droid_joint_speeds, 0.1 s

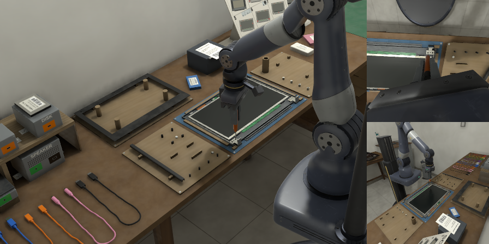R joints 3 19 109 0 52 166, 393 -17 894, 0 0 -100, -19 98 0, 13. Torso joints 440. Camera -263 1010 1816, 51 -61 -60, -80 -60 -7

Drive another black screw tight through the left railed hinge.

[-0.01, -0.01, -0.02, 0.00, 0.04, 0.01, 1.00, 0.000]
